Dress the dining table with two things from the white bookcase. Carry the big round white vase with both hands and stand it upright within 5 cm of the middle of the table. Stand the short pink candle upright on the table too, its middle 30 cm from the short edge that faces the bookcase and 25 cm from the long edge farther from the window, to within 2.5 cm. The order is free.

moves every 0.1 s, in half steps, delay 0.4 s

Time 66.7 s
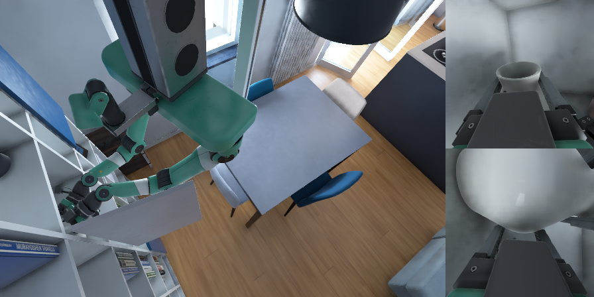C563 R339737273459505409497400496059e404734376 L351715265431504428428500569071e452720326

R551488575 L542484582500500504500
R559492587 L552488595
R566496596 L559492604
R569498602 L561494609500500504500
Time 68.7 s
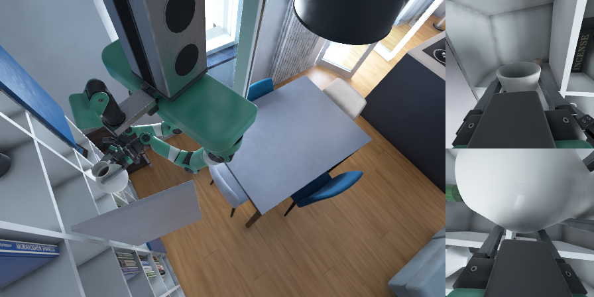C563 R363752343454505411498400495060e451741408 L374730334427503431431501573071e475736353

hold
L496502509
R500500500500500500500
hold
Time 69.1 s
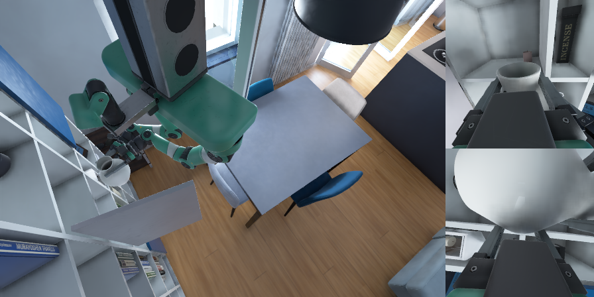C563 R360762354451505413497400496060e449741401 L371739345424503435435501576070e472734358

hold
B499503498
B498511491
B496522482
B495534472
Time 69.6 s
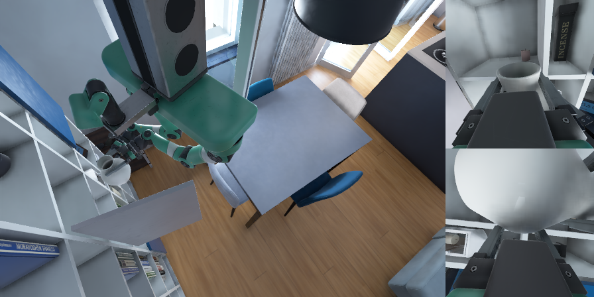C563 R360763355450505414497400495060e448741401 L371741346424503435435502576070e471733359

B493545464
B492553457
B491559452
B491563448
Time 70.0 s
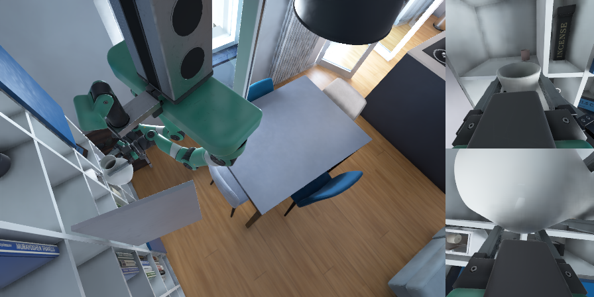C563 R365763356447505415497400495060e452741399 L376741347422503438438501578070e475733356

B491566446
B491566447
B491563449
B492558452
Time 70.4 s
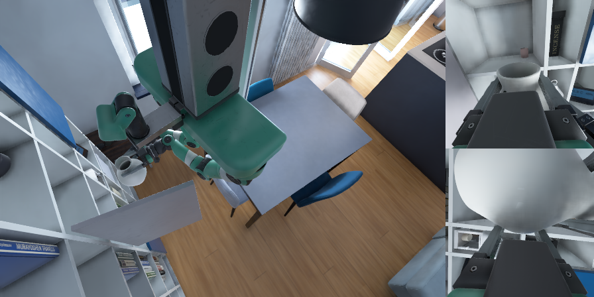C563 R383763357436505423497400496060e474741389 L393741346414503449449501586070e491733344

B493551457
B494543465
B494533473
B496522482
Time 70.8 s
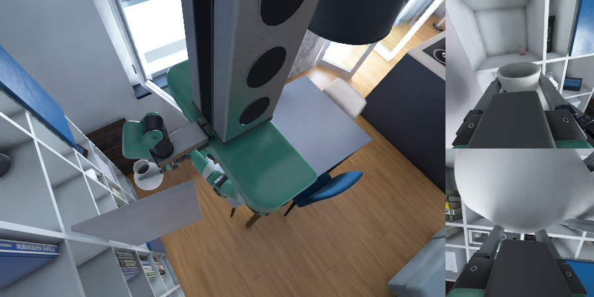C563 R406763354425505434496400496060e500741372 L413741342407503463463502593070e510733325

B498510491
B496504496
B490506494
B480514487
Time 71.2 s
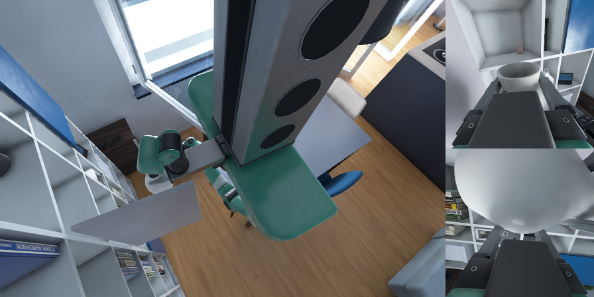C563 R419763351419505442496400497060e516741358 L425741338404503472472502596070e521733310

B471521480
B463527475
B457532470
B452537466
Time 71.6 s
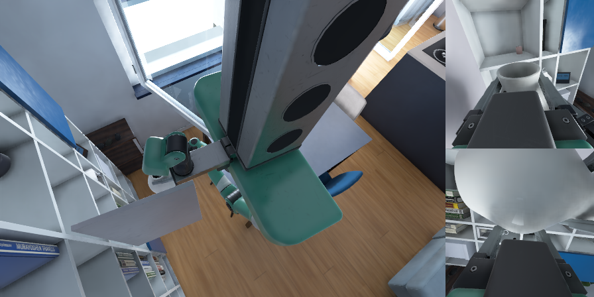C563 R423763352418505443496400497060e521741356 L429741339403503474474501597070e524733308

B448540464
B446541463
B446541462
B447540463
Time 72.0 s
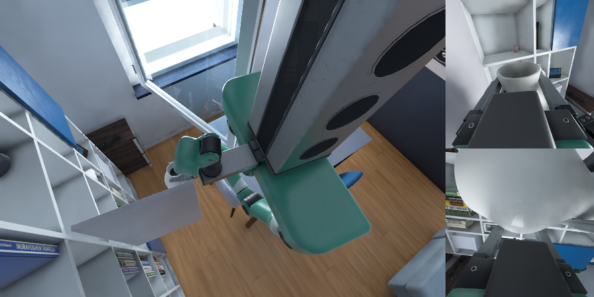C563 R446763356414505450495400497060e541741352 L451741342402503482482501598070e541733304

B449538465
B453535468
B459531471
B466525475
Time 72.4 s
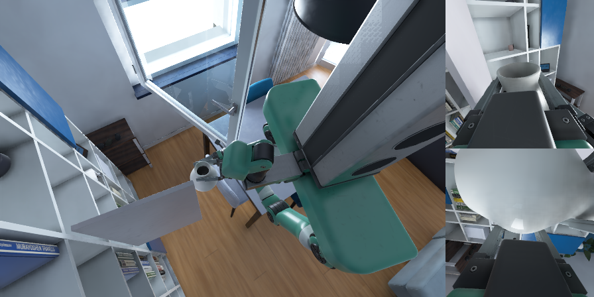C563 R478763357409505460495400498060e572741344 L482741344400503493493502600070e567733296

B473519481
B481513487
B491507494
B497500496
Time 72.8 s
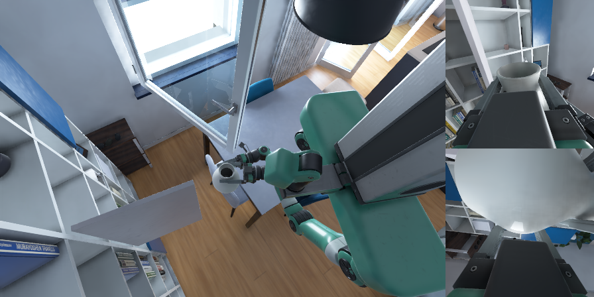C563 R505763356405505469495400498060e599741333 L508741342400504502502502600070e589733286

B497494492
B494488482
B490482473
B486476464
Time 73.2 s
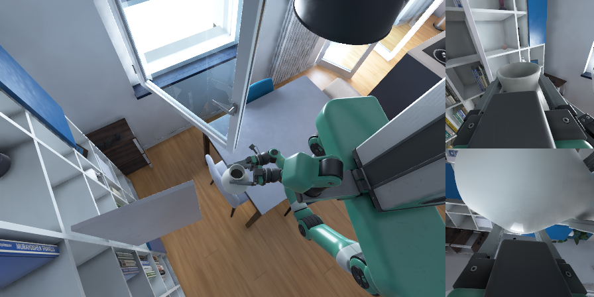C563 R515763355404505472495400498060e610741328 L517741341400503505506502600070e598733282

B482471456
B479466448
B476462441
B473458435
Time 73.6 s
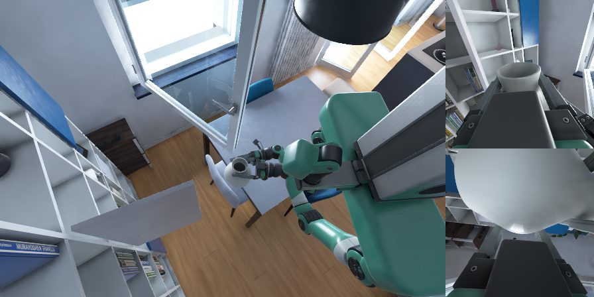C563 R521763367403505478495400499060e613741333 L522741353401503511512502599070e599733287

B471454429
B469452425
B467450421
B466448419
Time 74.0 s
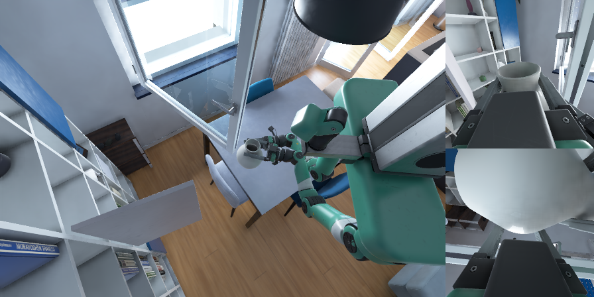C563 R541763395400505493495400499060e626741346 L540741381404503527527502596070e605733302

B466447417
B466446417
B465447417
B466448419
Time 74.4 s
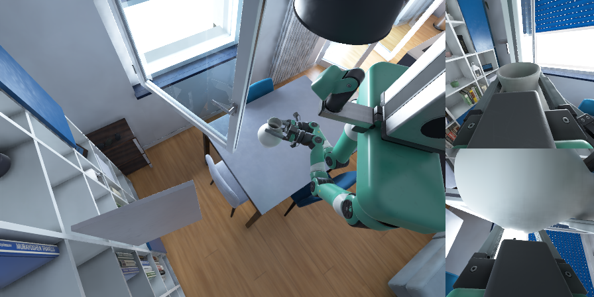C563 R577763428401505516495400501060e648741361 L573741415412503548548502588070e618733323

B467449421
B469451425
B471454429
B473458434
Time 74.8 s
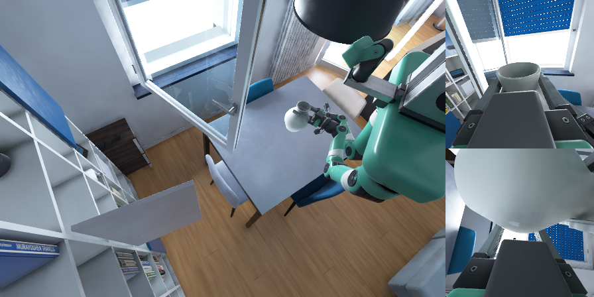C563 R624763454408505540495400502060e676741372 L617741442427503568568501573070e638733342

B476462440
B479466447
B482470455
B486475463
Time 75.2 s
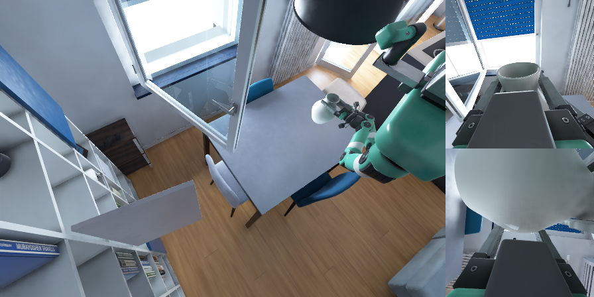C563 R671763467419505559496400503060e704741375 L661741457443503582582501557070e660733355

B489481472
B493488481
B496494490
hold
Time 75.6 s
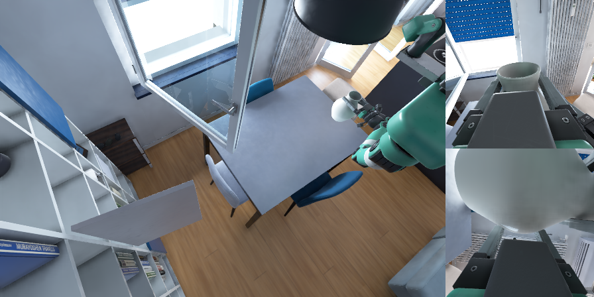C563 R703763470429505570496400504060e723741374 L692741461457503590590501543070e677733361

hold
hold
hold
hold
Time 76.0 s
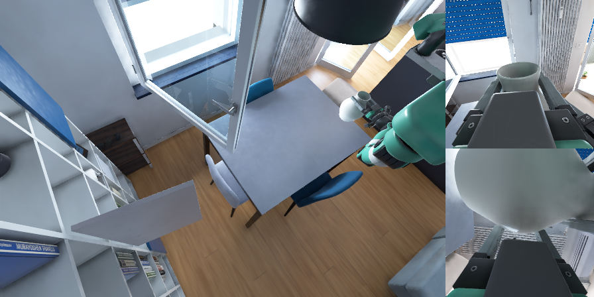C563 R714763469433505574496400504060e731741372 L702741462461503592592502539070e684733362

R491500507500500500500 L491500507500500500500
R477502514 L477502514
R454504527 L454504527
R435508536 L435504536
R421510545 L420504547
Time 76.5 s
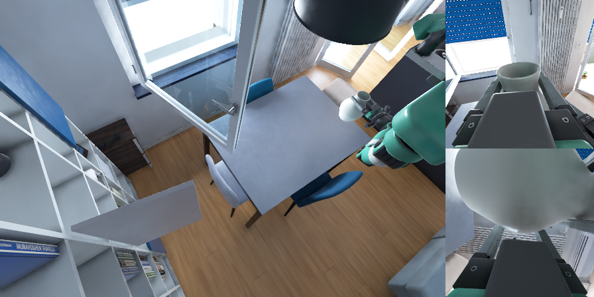C563 R713763469433505574496400504060e731741372 L702741462461503592592502539070e684733362

R412512551 L412504552
R408512555500498500500 L409504553500498500500
R406512555 L407506553
R404512554 L406506555
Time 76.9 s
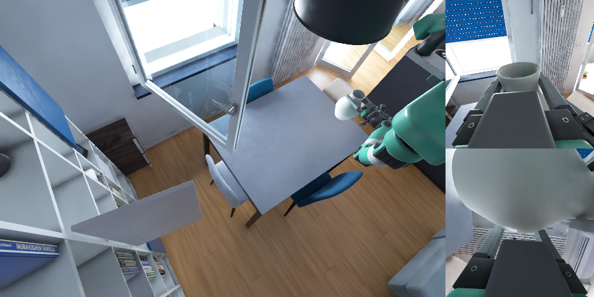C563 R706764474433505574496400504059e734742372 L695742466462504592592501538070e681734363

R404512554 L406508555
R404512556 L406508555500498500500
R404512554 L406506555
R404512554 L406508555
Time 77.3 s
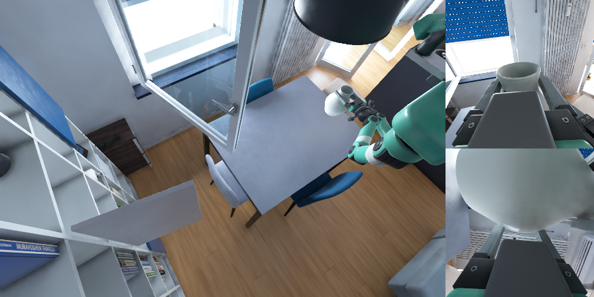C563 R692766482432505573496400503059e740743379 L680743474461503592592501539070e675735365

R406514555 L406506555
R409514553 L409506553498498499500
R415512549498498499500 L414506551
R429510540 L429504542
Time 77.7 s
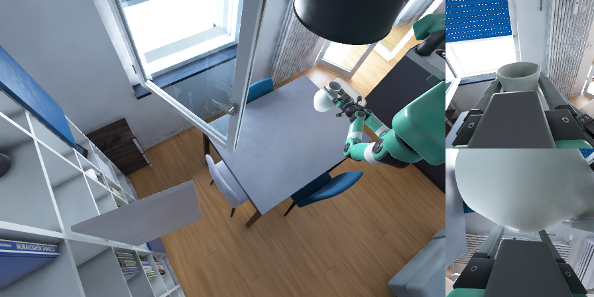C563 R677767491432505573497400503059e739744390 L666745483460503592592501539070e670735369

R448508531 L448504531
R469506518 L469502518
hold
hold
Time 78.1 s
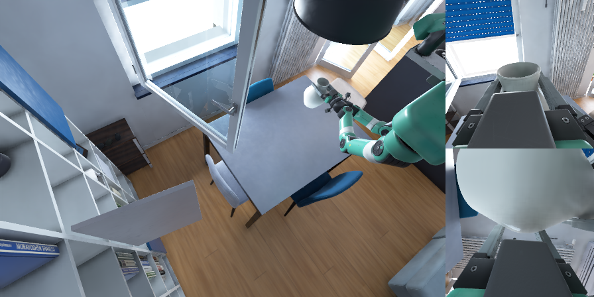C563 R663769500432505573497400504059e732742404 L651746491460503592592502540070e665732376

hold
R499498502
hold
hold
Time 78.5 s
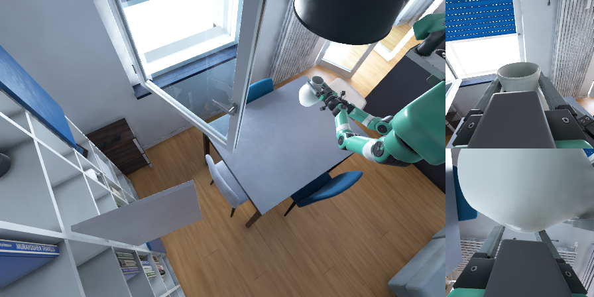C563 R658770502431506573496400504059e728740410 L646747494460504591592502540070e663730379

hold
hold
hold
R497500501
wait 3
R497498501
R496498498
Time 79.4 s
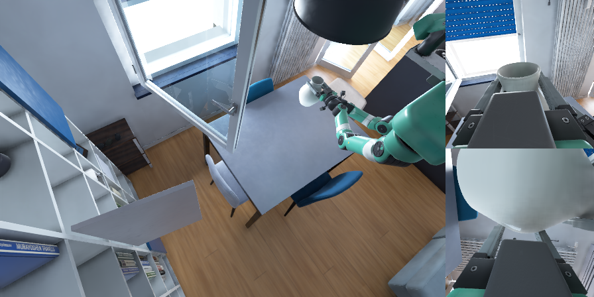C563 R658770503431506573496400504059e728740410 L646747494460504591591502540070e662730379

R494496498
R495496496
R495496496
hold
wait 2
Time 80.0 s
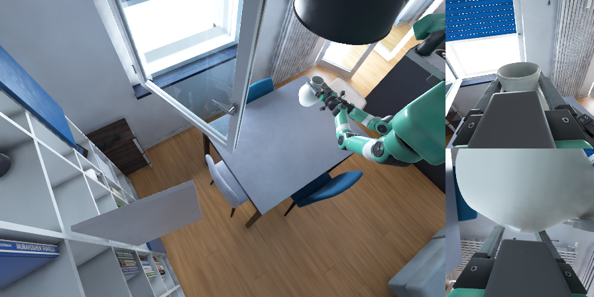C563 R657770502432506573496400504059e728740410 L646747494460504591591502540070e662730379

R496500498 L501498503
R496504498e500506500 L501502503e501504503
R496512498e500514500 L501510503e501512503
R498520499e500524500 L501518503e501520503
R498530499e500532500 L501528503e501530503
R498538499e501540498 L501536503e501538503
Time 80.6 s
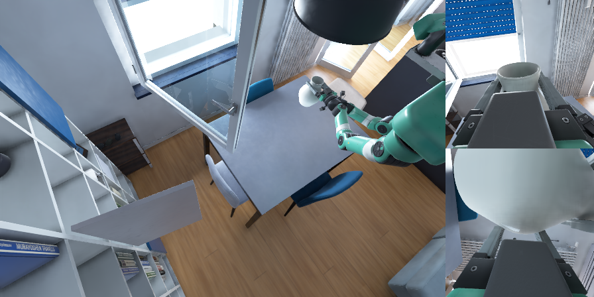C563 R657770502432506573497400505059e728740410 L646747494460504591592502540070e662730379

R498546499e500548500 L501544503e501546503
R496554498e499552502 L501552503e501550503
R496562498e497554503 L501560503e502552505
R496568498e496554505 L501564503e501552507
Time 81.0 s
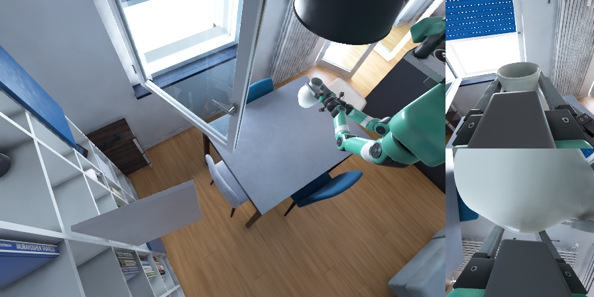C563 R657773502432506573496400505059e728743410 L646751494460504591592502540070e662733379

R499562497e498556504 L503560503e502554505
R499560497e499556502 L503558503e502554505
R498556499e500556500 L503554503e501554503
R498556499e500556500 L501554503e501554503
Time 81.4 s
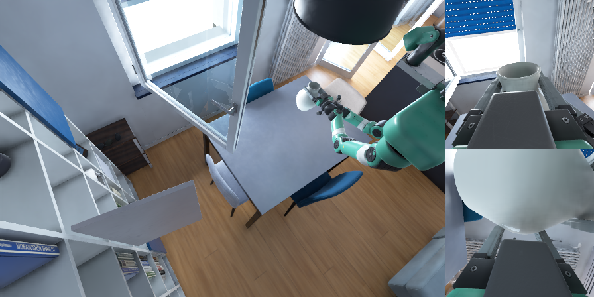C563 R657782502432506573497400505059e727751410 L646760494460504591591502540070e662740379

R496556498e500556500 L501552503e501554503
R498554499e501556498 L501550503e502554501
R498556499e500556500 L501552503e501554503
R498554499e501556498 L501550503e502554501
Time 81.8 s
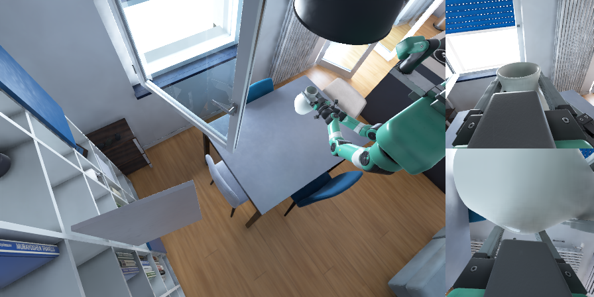C563 R657792502432506573497400505059e727759411 L646770494460504591591502540070e662749380

R498554499e501556498 L501550503e502554501
R498556499e500556500 L501552503e501554503
R498556499e500556500 L501554503e501554503
R499556497e500556500 L501552503e501554503
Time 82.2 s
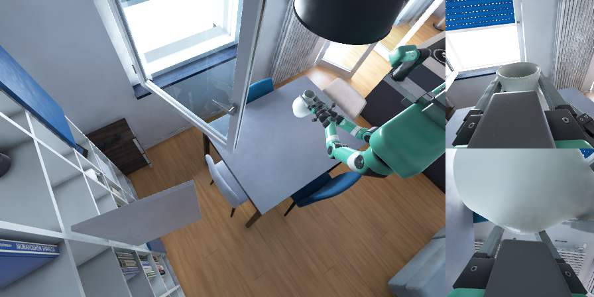C563 R657801502432506573497400504059e727768411 L646778494460504591591502540070e662758380

R498554499e501556498 L501550503e502554501
R498554499e501556498 L501550503e502554501
R498554499e501556498 L501552503e502554501
R498554499e501556498 L501552503e502554501
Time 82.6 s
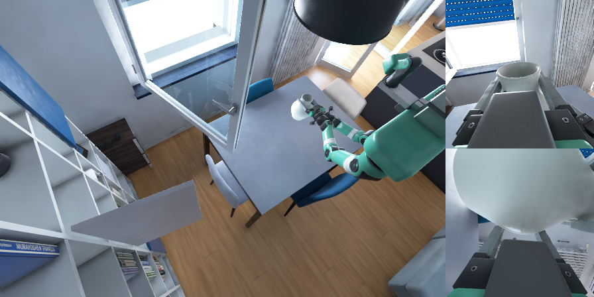C563 R657810502432506573497400505059e727777411 L646787494460504591591502540070e662767380

R498554499e501556498 L501550503e502554501
R498554499e501556498 L501550503e502554501
R499558497e500556500 L501554503e501554503
R499558497e500556500 L501554503e501554503
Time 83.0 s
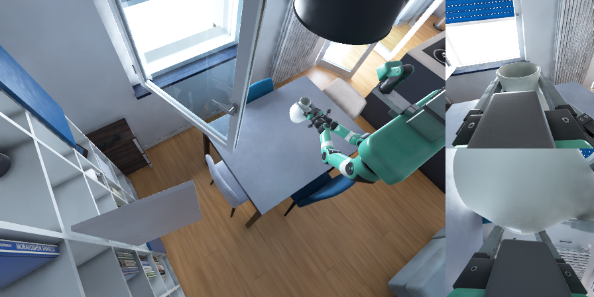C563 R657818502432506573497400504059e727786411 L646796494460504591591502540070e662775380

R498556499e500556500 L501552503e501554503
R496554498e501556498 L501550503e502554501
R498554499e500556500 L501552503e501554503
R498554499e501556498 L501550503e502554501
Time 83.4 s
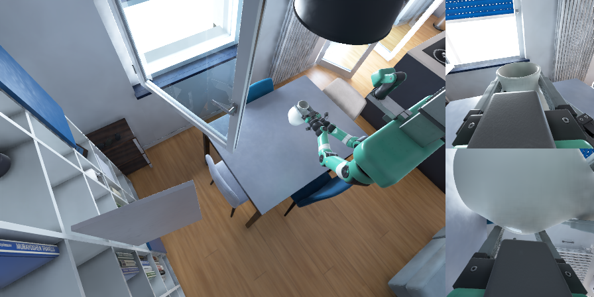C563 R657827502432506573497400504059e727795411 L646805494460504591592502540070e662784380

R498556499e500556500 L501552503e501554503
R498554499e501556498 L501550503e502556501
R498554499e501556498 L501550503e502556501
R498556499e500556500 L501554503e501554503
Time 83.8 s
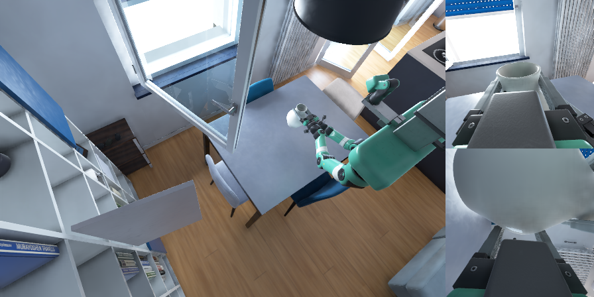C563 R657836502432506573497400505059e727803411 L646814494460504591591502540070e662793380

R498556499e500556500 L501554503e501554503
R498558499e500556500 L501554503e501554503
R498556499e500556500 L501552503e502556501
R498554499e501556498 L501550503e502556501
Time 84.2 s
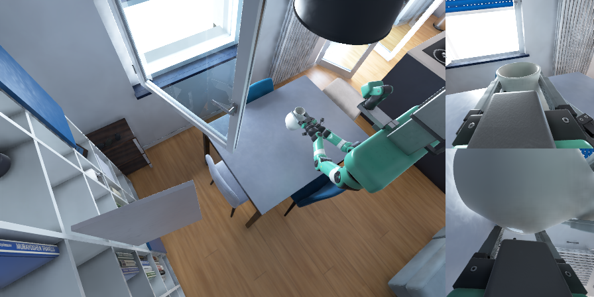C563 R657845502432506573497400504059e727812411 L646822494460504591591502540070e662802380

R498554499e501556498 L501550503e502556501
R498554499e501556498 L501552503e502556501
R498556499e501556498 L501552503e502556501
R499552497e502558496 L501550503e500556500
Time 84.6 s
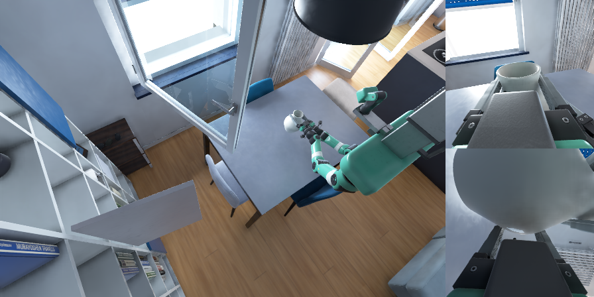C563 R657854502432506573497400504059e727821411 L646831494460504591591502540070e662811380

R498546499e502558494 L501544503e501558498
R498538499e503554493 L501536503e501552498
R498530499e502542494 L501526503e501540498
R498522499e502526496 L501516503e502526501
